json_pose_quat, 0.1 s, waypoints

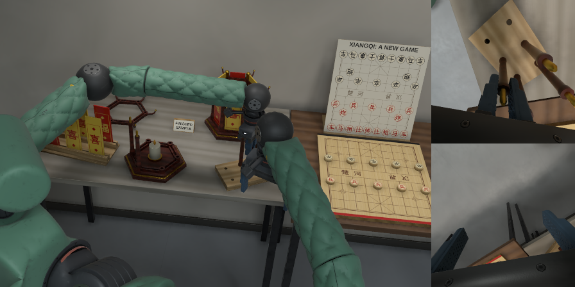R 498 -434 300, 0 -1 -100, 0 100 -1, 110. L 822 -236 136, 0 0 -100, 100 0 0, 15. Base. Camera -432 -790 1256, 68 37 -63, 51 -86 4
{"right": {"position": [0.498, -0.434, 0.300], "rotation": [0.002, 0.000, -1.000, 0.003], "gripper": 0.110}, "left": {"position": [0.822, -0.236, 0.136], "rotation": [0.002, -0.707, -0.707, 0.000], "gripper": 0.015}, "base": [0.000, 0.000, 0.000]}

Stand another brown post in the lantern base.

{"right": {"position": [0.499, -0.434, 0.300], "rotation": [0.001, 0.000, -1.000, 0.000]}, "left": {"position": [0.818, -0.229, 0.178], "rotation": [0.003, -0.707, -0.708, 0.003], "gripper": 0.008}, "base": [0.000, 0.000, 0.001]}
